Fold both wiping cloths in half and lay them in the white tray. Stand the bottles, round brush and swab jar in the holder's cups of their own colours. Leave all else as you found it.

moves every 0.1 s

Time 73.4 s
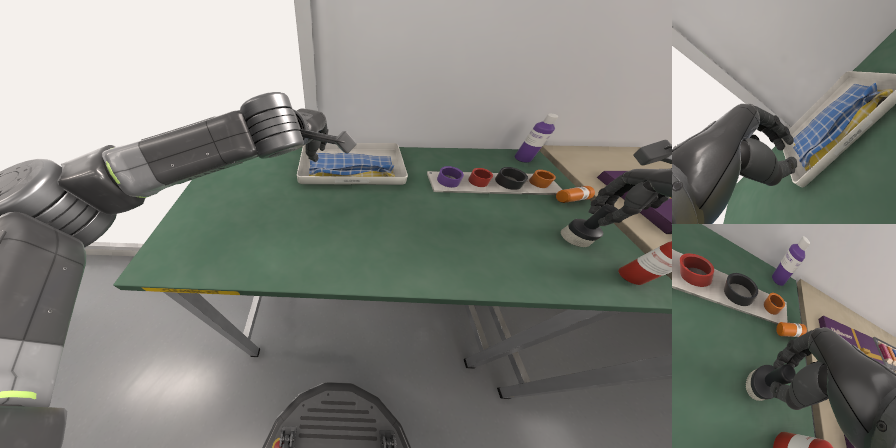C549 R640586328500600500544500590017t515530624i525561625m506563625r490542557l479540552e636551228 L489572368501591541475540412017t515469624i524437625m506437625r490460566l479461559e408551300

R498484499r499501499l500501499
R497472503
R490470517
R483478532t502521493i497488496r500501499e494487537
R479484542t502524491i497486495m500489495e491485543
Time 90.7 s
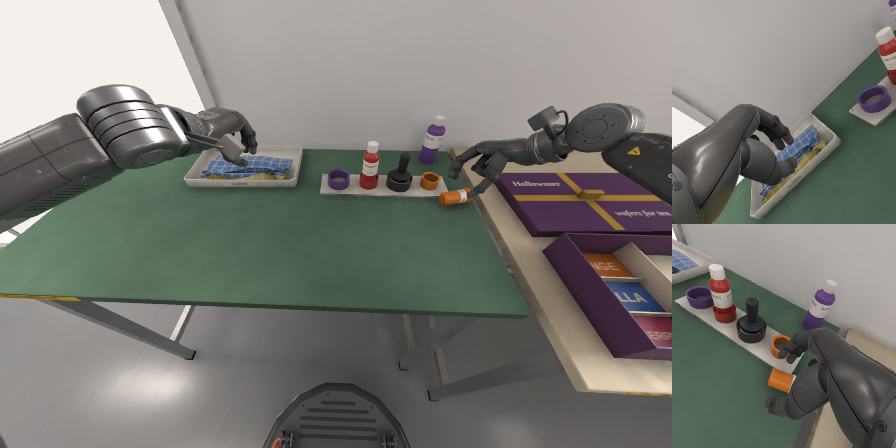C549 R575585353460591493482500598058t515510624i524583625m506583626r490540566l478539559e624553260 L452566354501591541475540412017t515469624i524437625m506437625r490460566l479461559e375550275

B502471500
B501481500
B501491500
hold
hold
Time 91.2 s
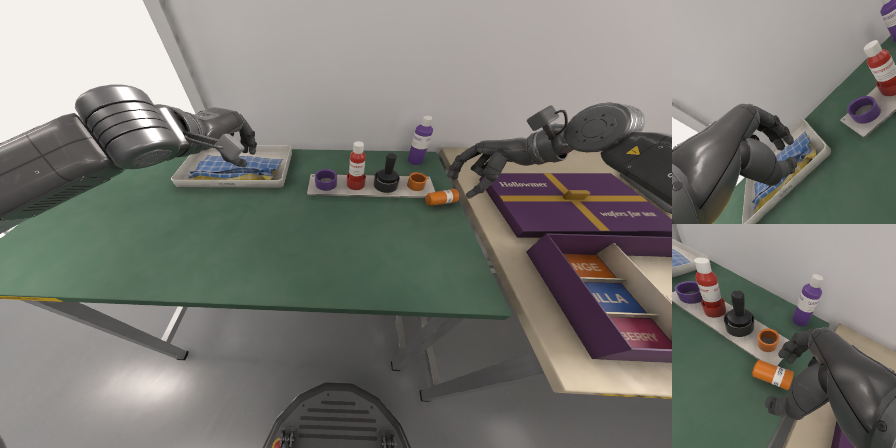C549 R575585353460591493482500598058t515510624i524583625m506583626r490540566l478539559e627553260 L452566354501591541475540412017t515469624i524437625m506437625r490460566l479461559e378550274

hold
hold
R502506507500500500500 L501499499
R501513515500499499500
R499518516
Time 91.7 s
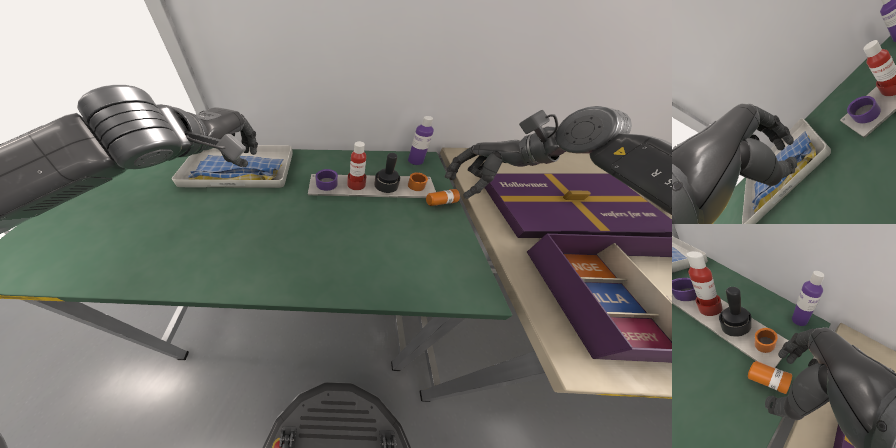C549 R576589357461592492481500598058t515510624i524583625m506583626r490540566l478539559e626554263 L452566354501591541475540412017t515469624i524437625m506437625r490460566l479461559e378550275

R499519512
R498519505
R498519500 L500498498
R497518498
R498516498
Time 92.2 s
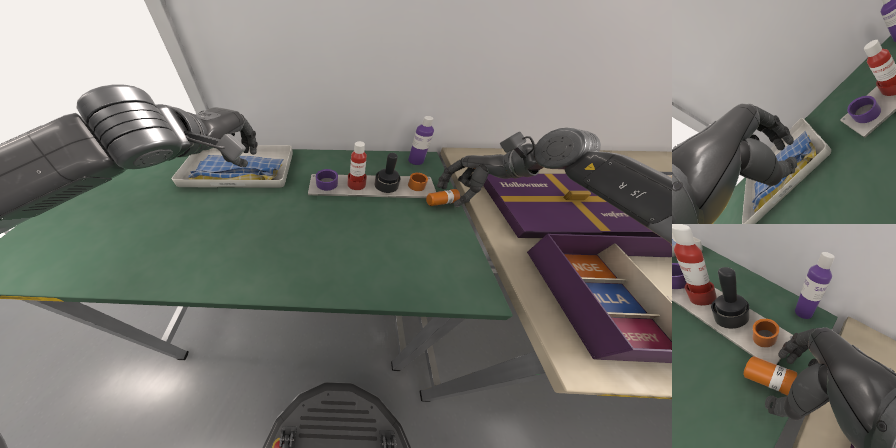C549 R575599359461592493481500598058t515510624i524583625m506583626r490540566l478539559e624557265 L452566354501591541475540412017t515469624i524437625m506437625r490460566l479461559e378550275

R498510499
hold
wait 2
Rt500507500i500495500m500495500
hold
Ri500495500m500495500
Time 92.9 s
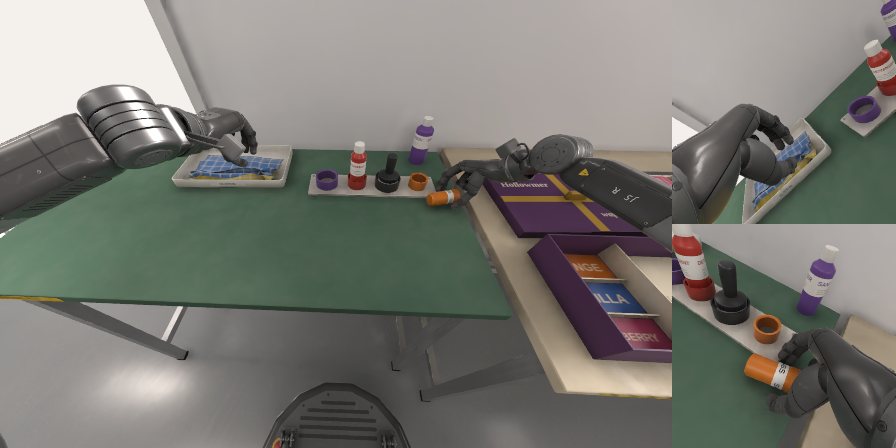C549 R575601359461592493481500598049t515515624i524579625m506579626r490540566l478539559e624558265 L452566354501591541475540412017t515469624i524437625m506437625r490460566l479461559e378550275

Rt500504500i500495500m500495500
Rt500504500i500495500m500494500
Ri500495500m500494500
Rt500503500i500495500m500494500
Rt500503500i500495500m500494500
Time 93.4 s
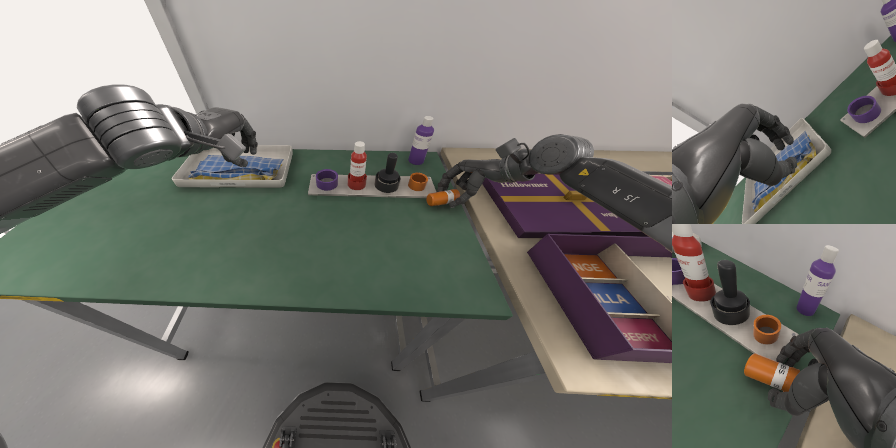C549 R575601359461592493481500598036t515520624i524572625m506571626r490540566l478539559e624558265 L452566354501591541475540412017t515469624i524437625m506437625r490460566l479461559e378550275

Rt500504500i500495500m500494500
Rt500504500i500495500m500494500
Rt499500500i500499500m500499499
Rt501511498i499495499m500495498r500500499l501500499
Rt502522494i498491497m500490495r500500497l501501497
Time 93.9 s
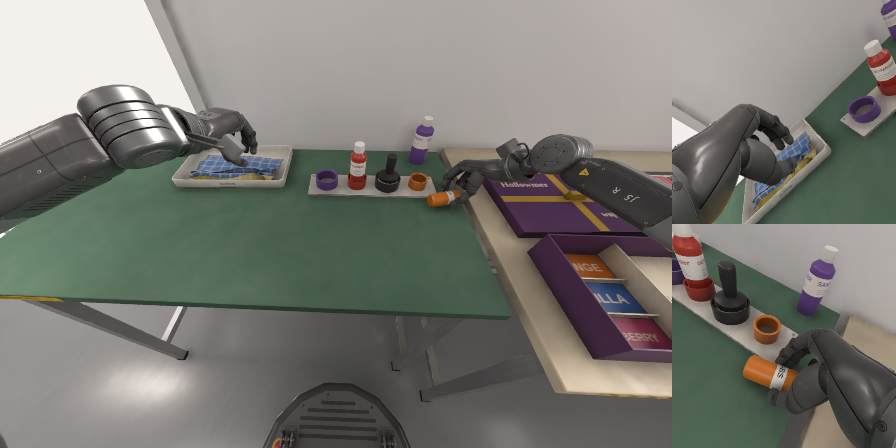C549 R575601359461592493481500598031t515521624i524568626m506567626r490540566l478539559e624558265 L452566354501591541475540412017t515469624i524437625m506437625r490460566l479461559e378550275

Rt503530491i498487496m500486494
Rr500500497l501500497
Ri499486496m499485494r500500497l500500498
Rl500500498
Rr500500497l500501498
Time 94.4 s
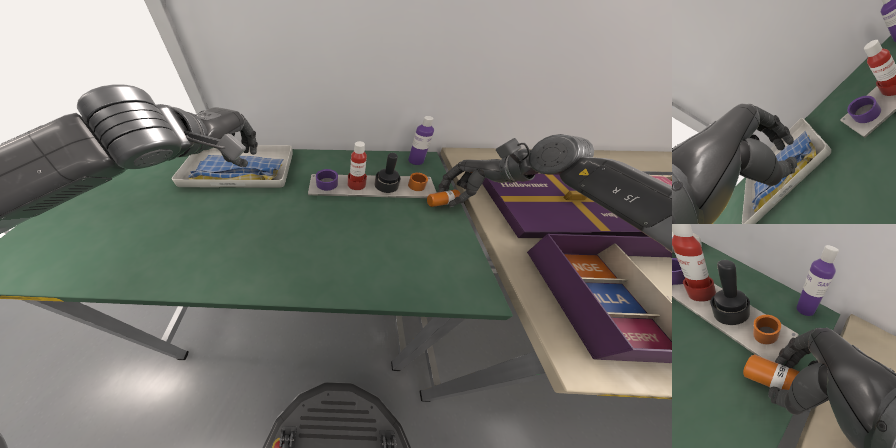C549 R575601359461592493481500598028t515523624i524567625m506566625r490540561l479540555e624558265 L452566354501591541475540412017t515469624i524437625m506437625r490460566l479461559e378550275

hold
Rt502529491m499486495r500501497l500501498
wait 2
R497488498501500494500r500501498l500501498
R493479496502500489500
R487475494503500485500
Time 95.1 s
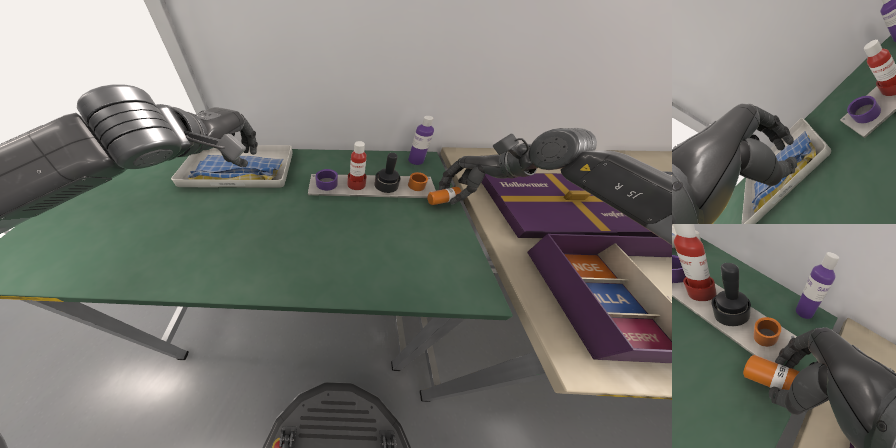C549 R574597359468594494481500598028t515523624i524567625m506566625r490542557l478542551e624556265 L452566354501591541475540412017t515469624i524437625m506437625r490460566l479461559e378550275

R484480493504500483500t503529491r500501499
R482482492504500482500
R482484492504500481500
R481488491503500481500e489483514
R482491491503500482500e488484514
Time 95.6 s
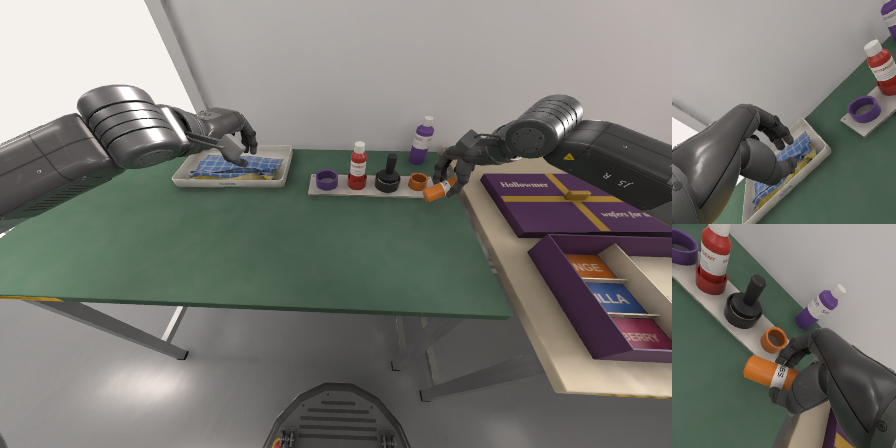C549 R567589356498600500481500598028t515523624i524567625m506566625r490543556l478542551e621548270 L452566354501591541475540412017t515469624i524437625m506437625r490460566l479461559e378550275

R482493491504500482500
R482494492504499482500
R481496491503500481500
R481496492503500481500
R482497492504500482500
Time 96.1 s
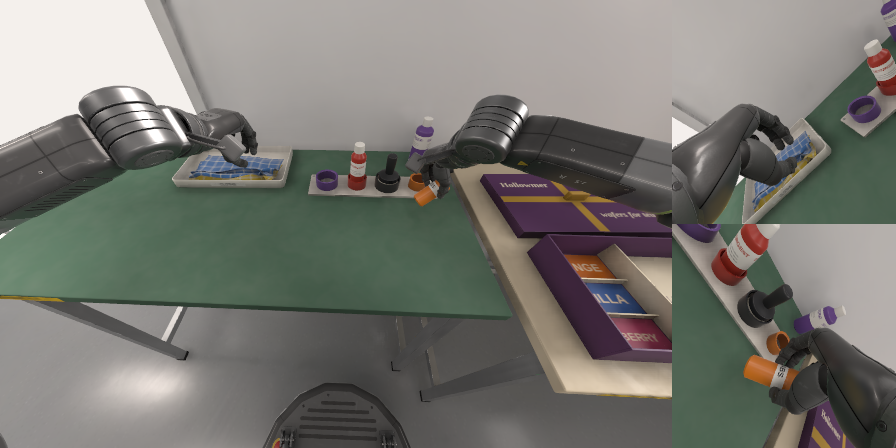C549 R559587352530595506481500598028t515523624i524567625m506566625r490543556l478542551e613542279 L452566354501591541475540412017t515469624i524437625m506437625r490460566l479461559e378550275

R483497492504500482500
R483498491504500482500
R484500492503500481500
R485502492503500481500
R485502493504500482500
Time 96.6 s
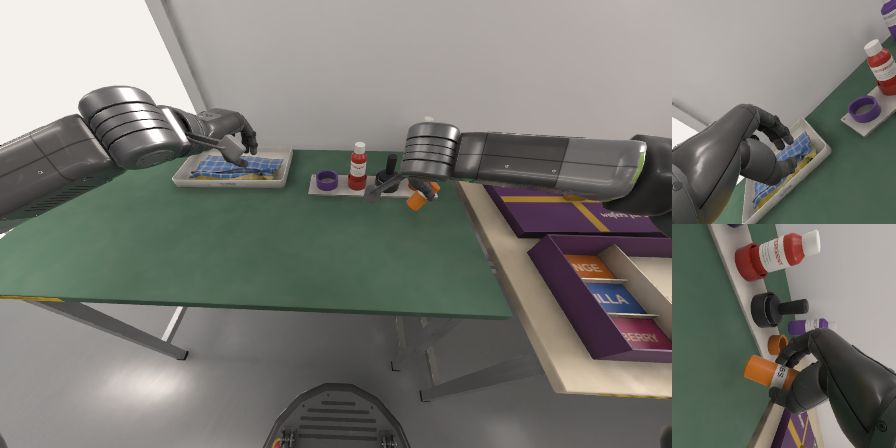C549 R552587349559580511481500598028t515523624i524567625m506566625r490543556l478542551e600538288 L452566354501591541475540412017t515469624i524437625m506437625r490460566l479461559e378550275

R485502492504500482500
R485502492503500482500e463487516
R486504493503500482500e461484514
R488505494504500482500e459484512
R489508494504500482500e457488511
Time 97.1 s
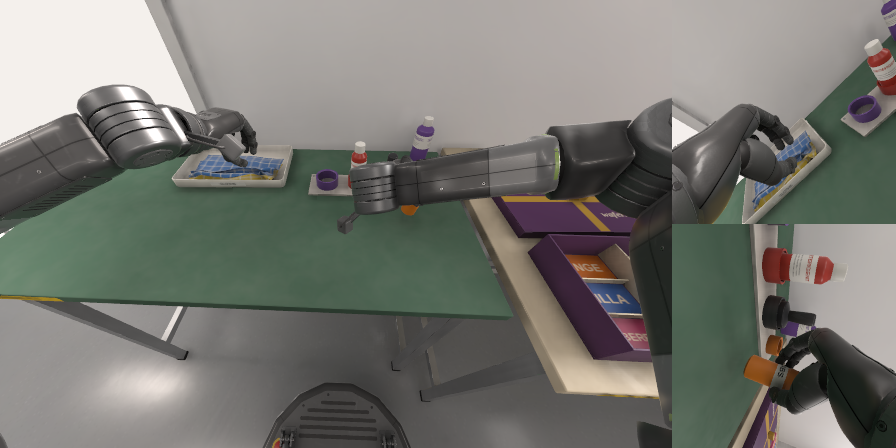C549 R545588346581557516481500598028t515523624i524567625m506566625r490543556l478542551e583532296 L452566354501591541475540412017t515469624i524437625m506437625r490460566l479461559e379550275

R491510494503500483500e460496510
R494513496502500487500
R497515497501500493500
R499511498501500497500
hold
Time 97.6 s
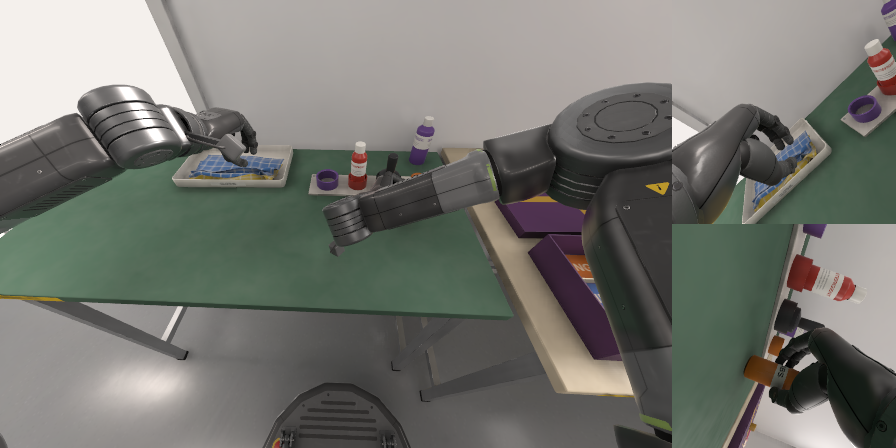C549 R543593345590539517481500598028t515523624i524567625m506566625r490543556l478542551e570533299 L453566354501591541475540412017t515469624i524437625m506437625r490460566l479461559e379550275

hold
hold
Rt502515496i499493498m500493497
Rt500499500i500499500m500499500
Ri500501500m500501500
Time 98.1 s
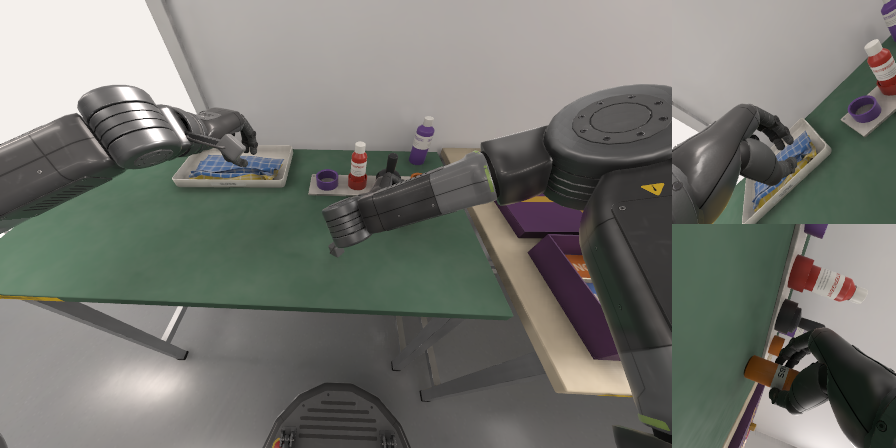C549 R542593345590539517481500598031t514521624i524567625m506567626r490543556l478542551e570533300 L453566354501591541475540412017t515469624i524437625m506437625r490460566l479461559e379550275

Rt500499500i500502500m500502500
Rt500499500i500502500m500502500
Rt500498500i500503500m500503500
Rt501493500i500508500m500509500r500500503l500499503
Rt501490500i500512500m500513500r500499504
Rt501492500i500510500r500498507l501498506
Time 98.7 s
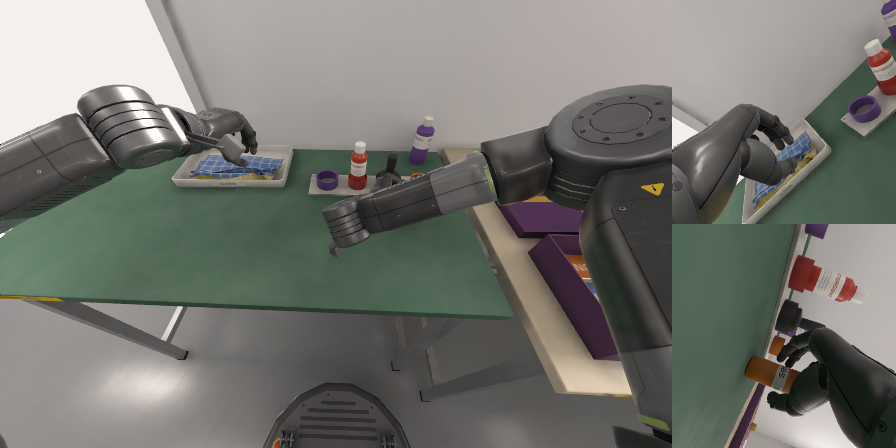C549 R542594344590539517481500598047t515515624i524577625m506577626r490542558l478541553e570533300 L453566354501591541475540412017t515469624i524437625m506437625r490460566l479461559e379550275

Rt500496500l500499503
Rr500500504
Rr500500502l500500502
Rr500500502
hold
R502498499500500502500r500500502l501500502
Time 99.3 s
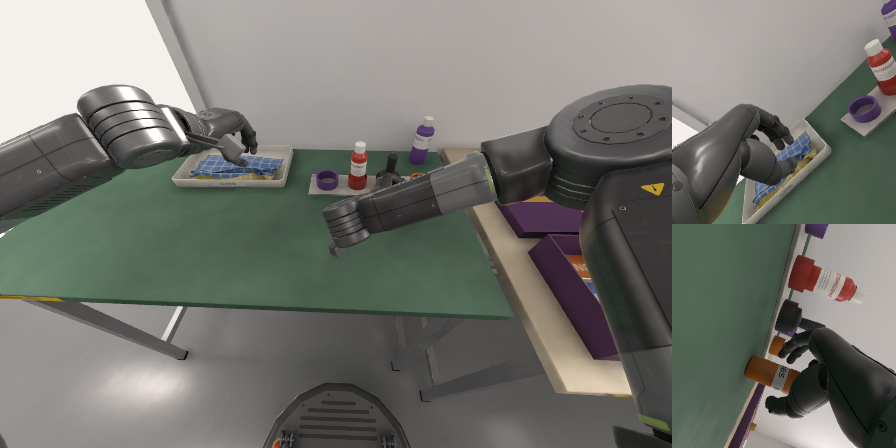C549 R542594344590539517481500598057t515510624i524582625m506582626r490541565l478540558e570533300 L452566354501591541475540412017t515469624i524437625m506437625r490460566l479461559e379550275

R502497499499500507500
R503495500498500513500e514485493
R503494500496500517500e520485491
R503493499496500519500t500501500e527491490
R503494499496500520500l500499500e530498490
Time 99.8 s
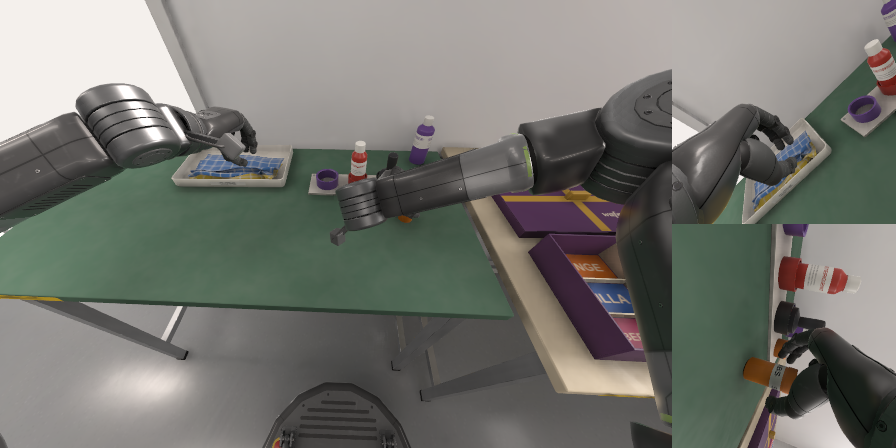C550 R543592344579559515481500598057t515511624i524582625m506582626r490541566l479540559e579528296 L453566354501591541475540412017t515469624i524437625m506437625r490460566l479461559e379550275

R504494499496500520500
R504495499496500520500
R504494500496500519500e533509488
R504494500497500519500e532513488
R505495500496500520500e531511486
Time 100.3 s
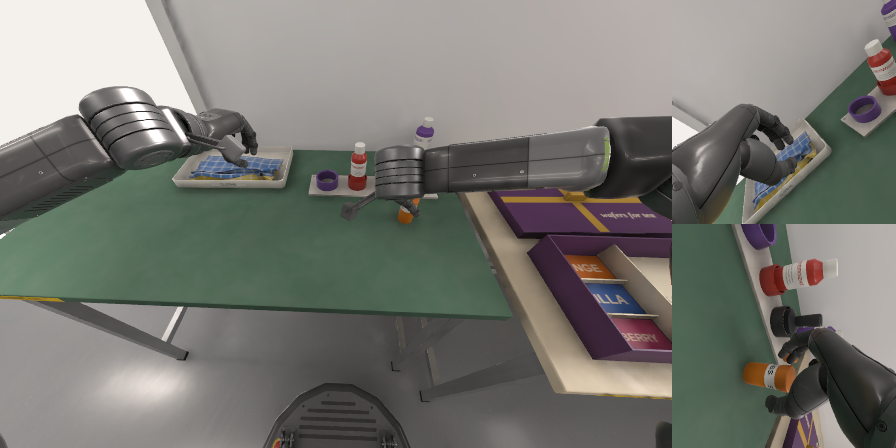C549 R543591345555583511481500598056t515511624i524582625m506582626r490541566l479539559e594531290 L452567354501591541475540412017t515469624i524437625m506437625r490460566l479461559e378550275

R505496499496500520500
R505494500496500520500
R504495500496500520500
R504495500497500520500
R505496500497500520500
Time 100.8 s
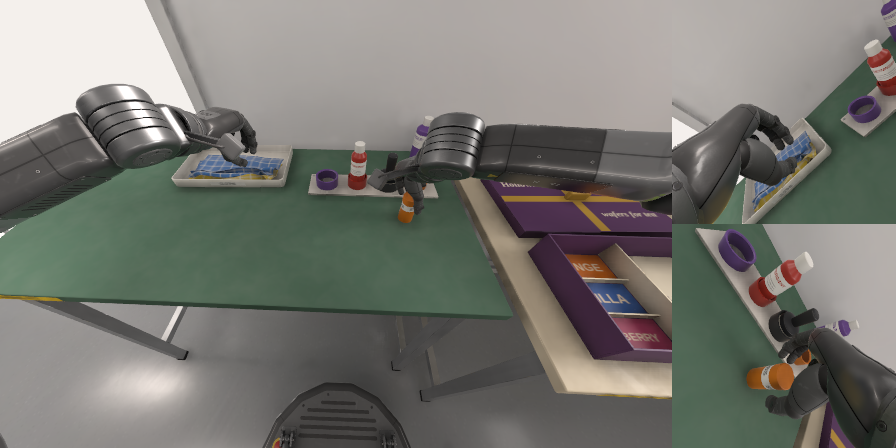C549 R544589345523597505481500598056t515511624i524582625m506582626r490541566l479539559e608535282 L452566354501591541475540412017t515469624i524437625m506437625r490460566l479461559e378550275

R505496499496500518500
R504496500497500516500
R502497500498500512500
hold
hold
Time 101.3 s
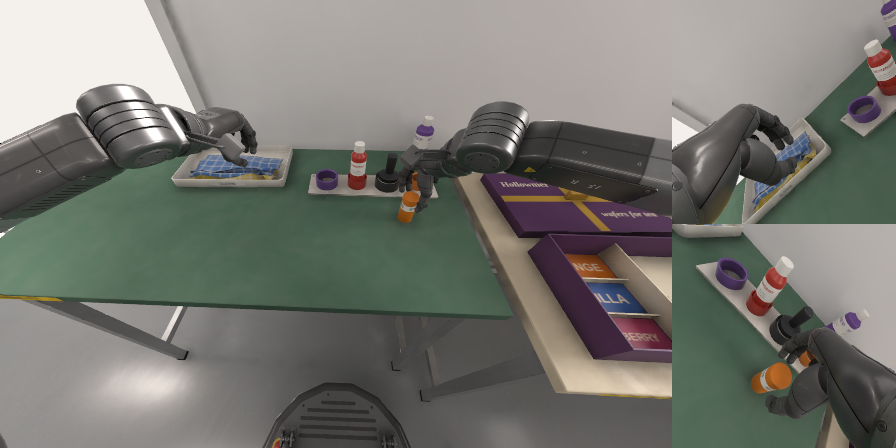C549 R544588345500600500481500598056t515511624i524582625m506582626r490541566l479539559e615540276 L452566354501591541475540412017t515469624i524437625m506437625r490460566l479461559e378550275

hold
hold
hold
R501500498
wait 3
R498500498t500505500i500495500m500494499
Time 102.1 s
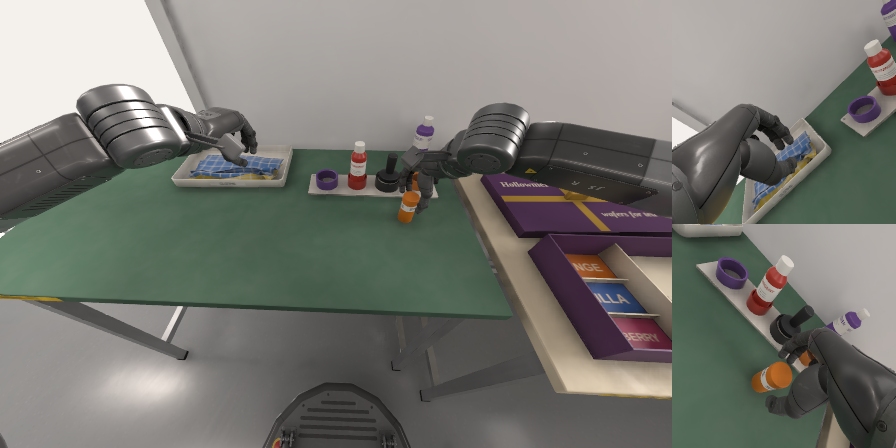C549 R544589345500600500481500598056t515511624i524582625m506582626r490541566l479539559e615540276 L452566354501591541475540412017t515469624i524437625m506437625r490460566l479461559e378550275

R497501497
Rt500505500i500495500m500495500
R500500499t500504500i500495500m501495500
Rt500504500i500495500m501495500
Rt500504500i500495500m500495500
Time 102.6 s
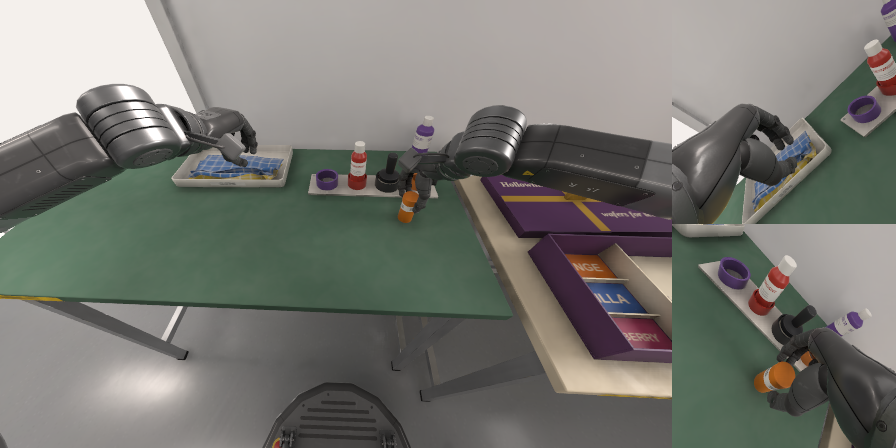C549 R544589344500600500481500598042t515517624i524575625m506575625r490541566l479539559e615540276 L452566354501591541475540412017t515469624i524437625m506437625r490460566l479461559e378550275

R500499499t500504500i500495500m500495500
Rt500504500i500495500m500495500
Rt500504500i500495500m500495500
Rt500499500i500495500m499500500
Rt500505499i499498499m500498499
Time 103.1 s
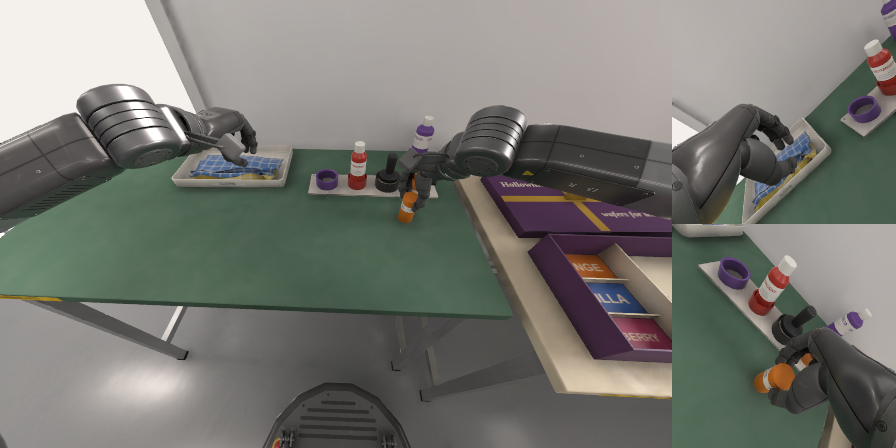C549 R544589344500600500481500598032t515521625i524568626m506568626r490541566l479539559e615540276 L452566354501591541475540412017t515469624i524437625m506437625r490460566l479461559e378550275

Rt501517496i499494498m500493497r500500497l500501498
Rt502528492i498489496m500488495l501500497
Rt503529491i498487496m499487495r500500497l501500497
Ri498486496m499486495r500500497l501501498
Rl500500498
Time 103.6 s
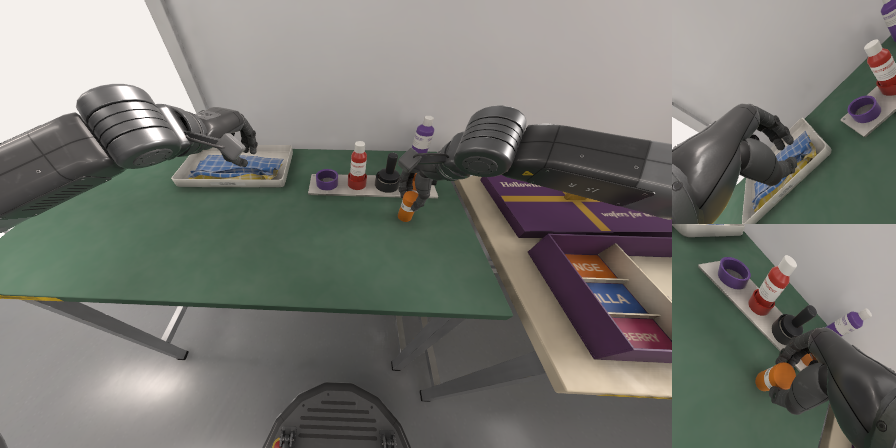C549 R544589344500600500481500598028t515524624i523567625m506567625r491540563l479539556e615540276 L452566354501591541475540412017t515469624i524437625m506437625r490460566l479461559e378550275

Rr499500497l500500498
Rr499500497l500500498
hold
Rr500501497l500501498
hold
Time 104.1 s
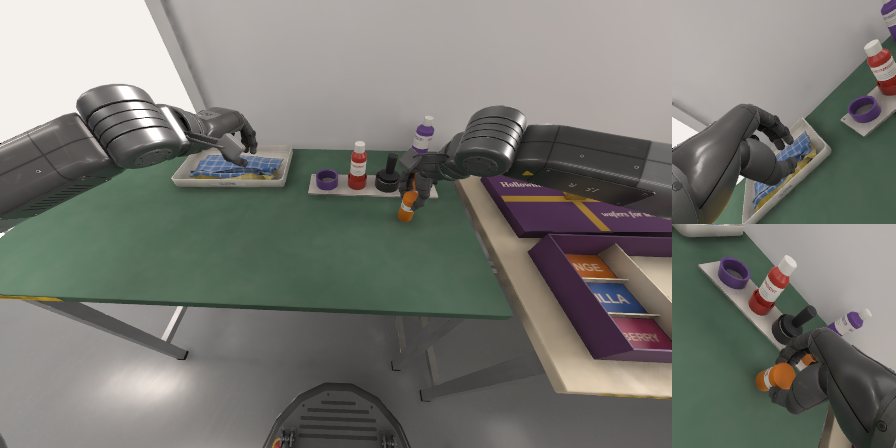C549 R544589344500600500481500598028t515523624i524567625m506567625r490541558l479540553e615540276 L452566354501591541475540412017t515469624i524437625m506437625r490460566l479461559e378550275

hold
R501485500t502528491r500501498l500501499
R503472503500501500500
R511468515499505500500
R520475528498509500500
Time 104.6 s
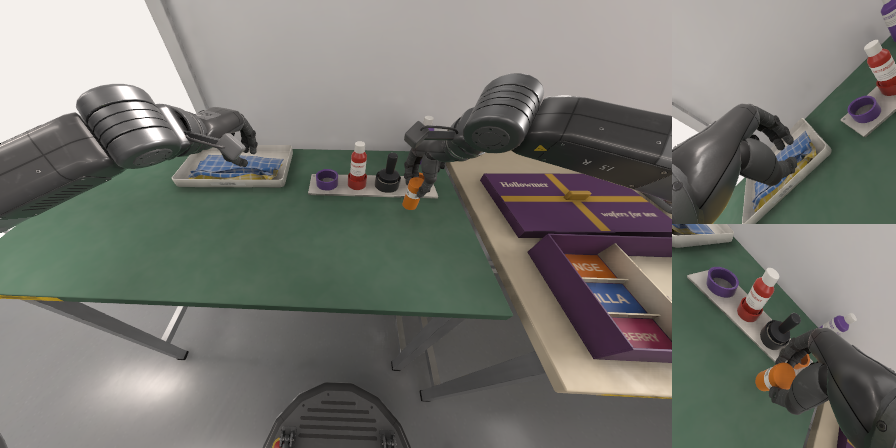C549 R545581347500600500484500599028t515524624i524567625m506567625r490542556l478541551e614537276 L452566354501591541475540412017t515469624i524437625m506437625r490460566l479461559e378550275

R527481538498512500500
R527485539498512500500e486491511
R523489531498511499500
R516491522499508499500
R509495511
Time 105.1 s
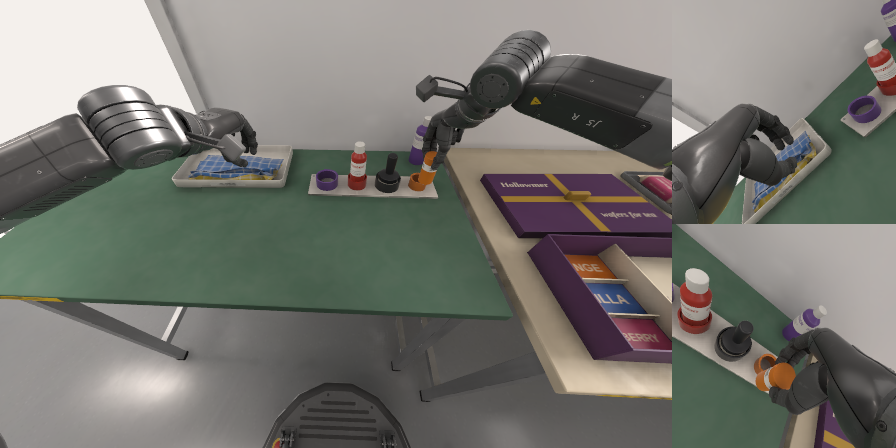C549 R558575364500600495503505600028t515524624i524567625m506567625r490542556l478541551e609534281 L452566354501591541475540412017t515469624i524437625m506437625r490460566l479461559e378550275

hold
hold
R500499499501501500500
hold
hold
hold
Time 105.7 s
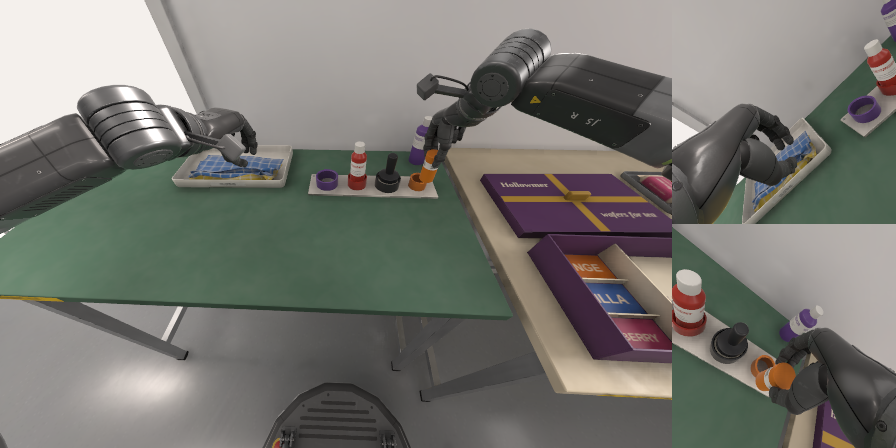C549 R558575365500600496504504600028t515524624i524567625m506567625r490542556l478541551e608534281 L452566354501591541475540412017t515469624i524437625m506437625r490460566l479461559e378550275

hold
hold
L501498498
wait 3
R500500512
R500503524
R500509525
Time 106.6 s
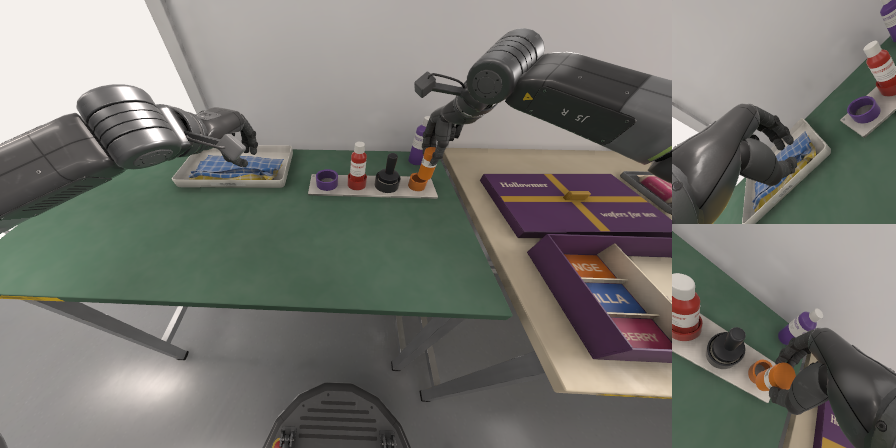C549 R558575369500600496504504600028t515524624i524567625m506567625r490542556l478541551e605534284 L453566354501591541475540412017t515469624i524437625m506437625r490460566l479461559e378550275

R500514518
R501515508
R501514502 L500498498
R501513499
R500512499
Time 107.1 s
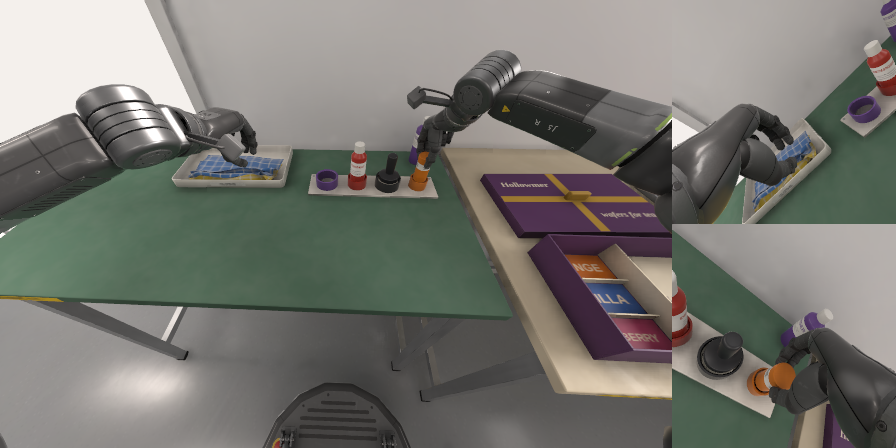C549 R558583374500600496504504600028t515524624i524567625m506567625r490542556l478541551e603538286 L452566354501591541475540412017t515469624i524437625m506437625r490460566l479461559e378550275

R500508499
hold
hold
hold
R501505499t500515496i499493498m500494498r500501500
R501511499t500501500i500499500m500499500r500500499
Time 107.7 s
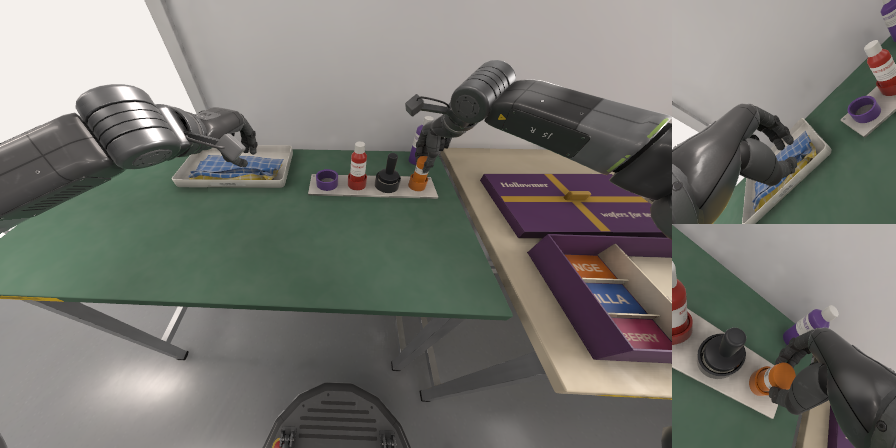C549 R558586374500600496504504600029t515523624i524567625m506567625r490542556l478541551e603539287 L452566354501591541475540412017t515469624i524437625m506437625r490460566l479461559e378550275

R500510499t500499500i500501500m500501500r500499500
R500503499t500499500i500502500m500502500r500499500
Rt500499500i500502500m500502500
Rt500498500i500503500m500503500
Rt500493500i500508500m500508500r500499502l500499501
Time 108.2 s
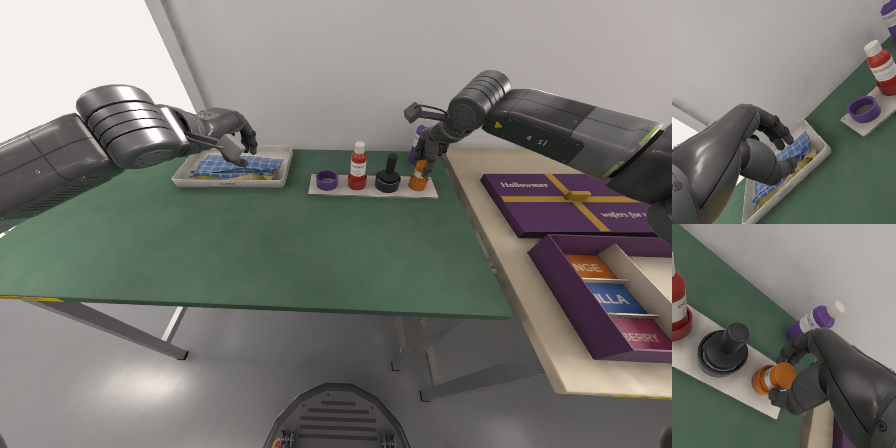C549 R558588374500600496504504600034t515521624i524569625m506570625r490541556l478541551e604540287 L452566354501591541475540412017t515469624i524437625m506437625r490460566l479461559e378550275

Rt500490500i500512500m500512500r500499506l501498505
Ri500510500r500500505
Rr500500503
R500494499t500506500i500495500m501495500r500500505l500500504
R500478499i500495500m501495500
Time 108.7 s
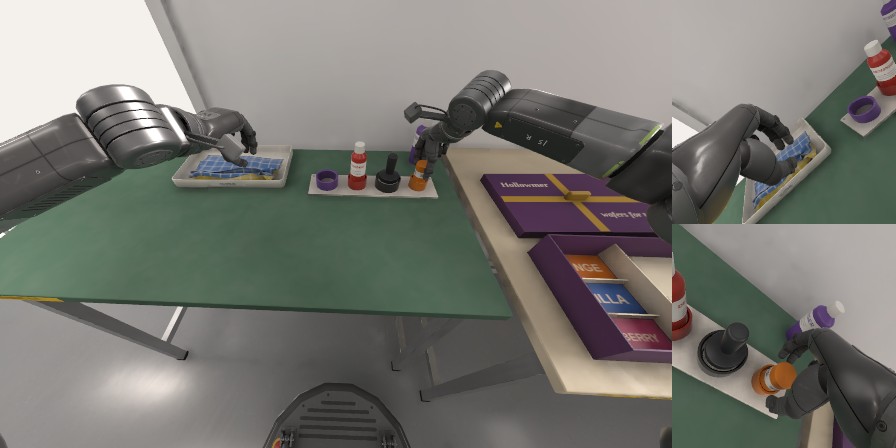C549 R558588374500600496504504600053t515512624i524580625m506581625r490540563l479539557e603540286 L452566354501591541475540412017t515469624i524437625m506437625r490460566l479461559e378550274

R501461502502500500500i500495500m500495500
R502449508506500500500t501505500
R504445516510500500500t500499500i500500501m500500501
R506445522513500499500t500499500i500500501
R508450528515500499500t500499500i500499500m500499500
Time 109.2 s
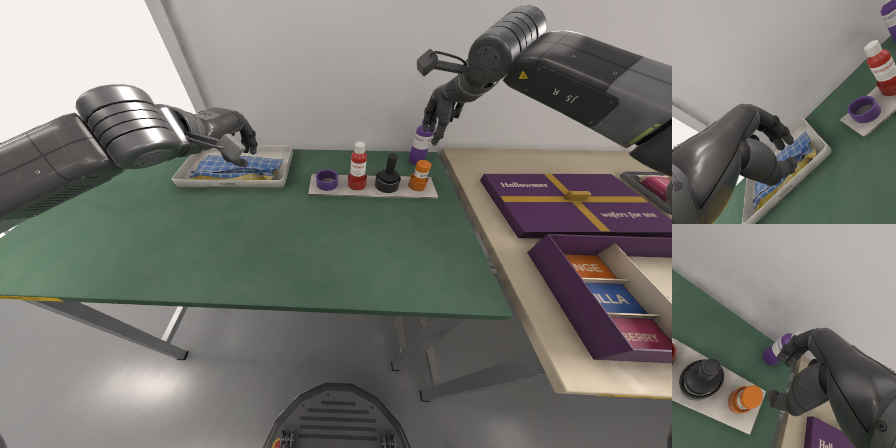C549 R559567379500600506504494600043t515518624i524576626m506576626r490540566l479539559e601532287 L452566354501591541475540412017t515469624i524437625m506437625r490460566l479461559e378550275

R510463538516500500500
R512480546517500500500
R513500551518500500500
R512514545517500499500i500501500
R508525528514500499500
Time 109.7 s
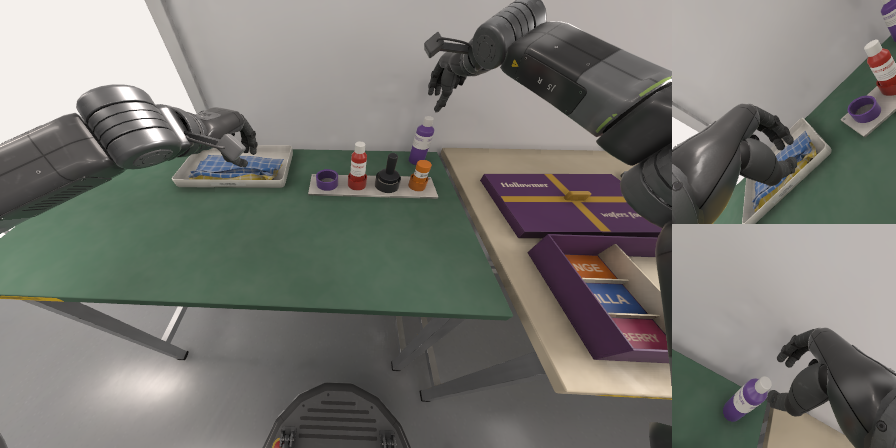C549 R565557404501594535504465593042t515518624i524575625m506575625r490540566l479539559e593535292 L452566354501591541475540412017t515469624i524437625m506437625r490460566l479461559e378550274

R504526511510500500500
R502517501
hold
R500500499501500500500
R499500499
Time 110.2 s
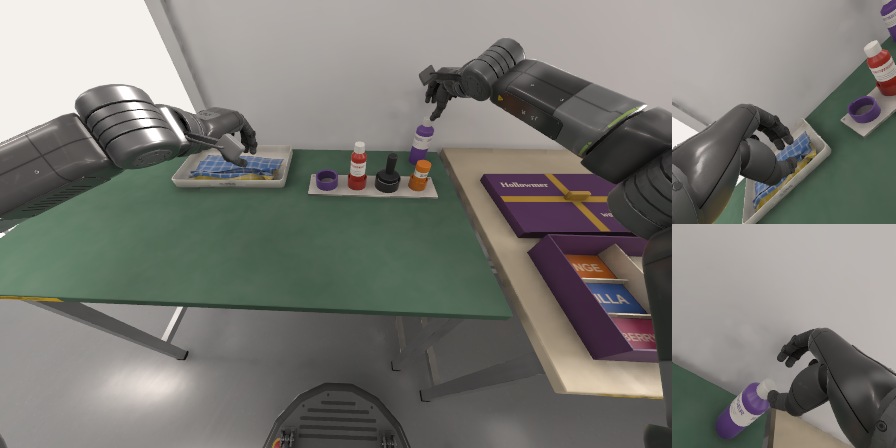C549 R566564408501590544504456590043t515518624i524576625m506575625r490540566l479539559e595540292 L452566354501591541475540412017t515469624i524437625m506437625r490460566l479461559e378550274

hold
Rt500501500i500499500m500499500
R501506499t500505500i500495500m500495500
R501517499
R500524499t500505500i500495500m500495500
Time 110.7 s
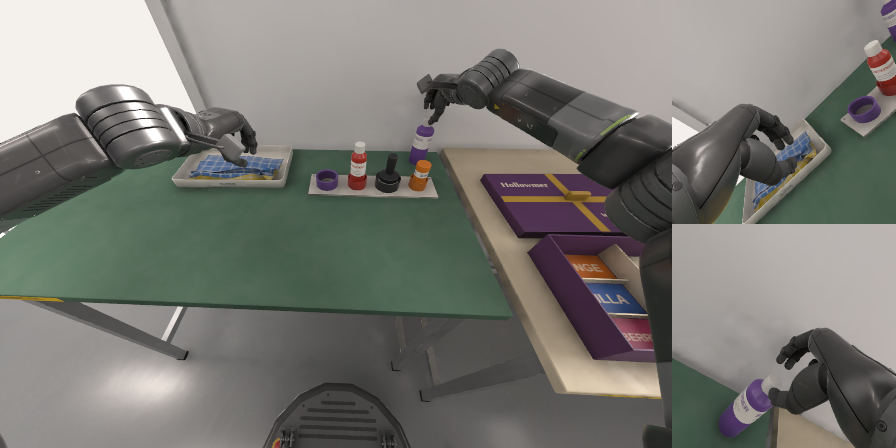C549 R567569408501590544503456590034t515522624i524571625m506571625r490540566l479539559e596541292 L452566354501591541475540412017t515469624i524437625m506437625r490460566l479461559e378550274

R500523499t500504500i500495500m500495500
R500514499t500504500i500495500m500495500
Rt500504500i500495500m500495500
Rt500505500i500494500m500500499
Rt500506500i500499500
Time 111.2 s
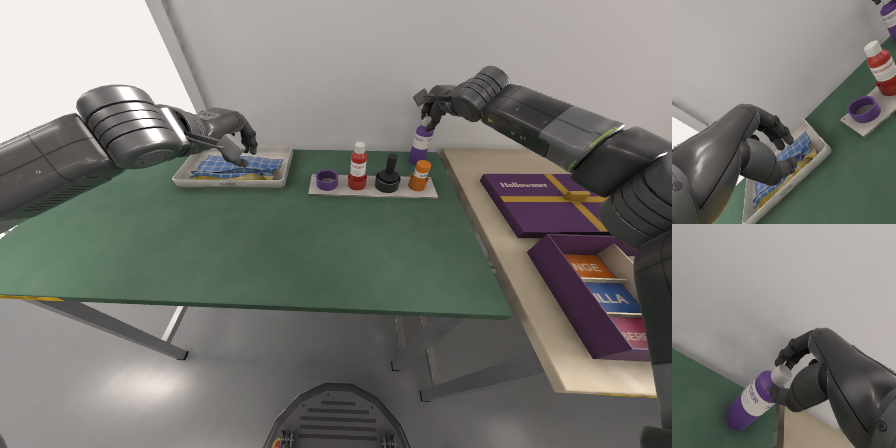C549 R566573408501590544503456590027t514525625i524566626m506569626r490540566l479539559e596544292 L452566354501591541475540412017t515469624i524437625m506437625r490460566l479461559e378550275

Rt500507499m500500499
R501503500t501507500m500499500
Rt502507500m500499500
hold
Rt502509499
Rt502510499
hold
Rt502510499
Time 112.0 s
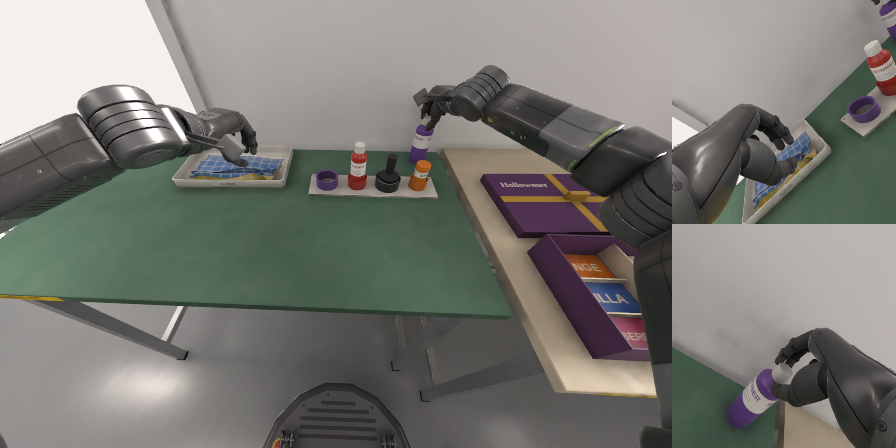C549 R566573408501590543503457590026t513529626i524569626m506573626r490540566l479539559e596544292 L452566354501591541475540412017t515469624i524437625m506437625r490460566l479461559e378550275

Rt502511499i499497499
R501498500t502512498
R500484499t502513498
R497469494t502515496i499492499m500493498e501483497
R488458479502498500500t503522492i498488497m500489496r500500497l500500498e510476490
